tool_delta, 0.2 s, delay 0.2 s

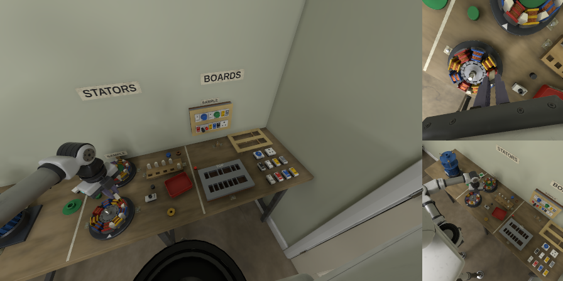R -376 536 278, 0 100 -1, 38 1 92, 11. Base. Camera 641, 0 68 73, 100 0 0

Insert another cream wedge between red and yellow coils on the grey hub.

R500499508500500498489 B500500500
